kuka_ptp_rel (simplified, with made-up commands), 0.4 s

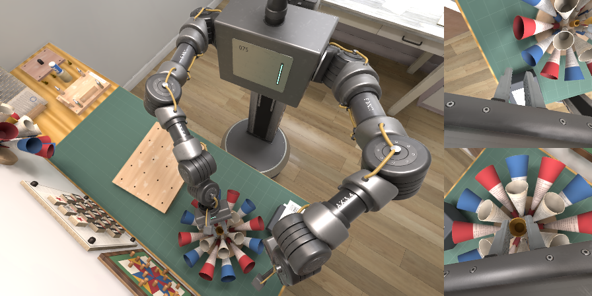R joints 100 -8 -113 60 -42 5 -60, 676 127 155, 37 40 -84, 73 -68 0, 26. L joints 112 25 -120 65 -74 26 91, 661 304 219, 8 -6 -99, -62 -78 0, 21. Torso joints 713. Base. Camera 665 190 925, -32 -25 -91, -49 87 -7

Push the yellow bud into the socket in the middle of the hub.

R: PTP_REL {A1 -0.85, A2 -0.72, A3 -0.02, A4 -0.17, A5 -0.97, A6 -2.90, A7 2.80}
R: GRIP(19.9)
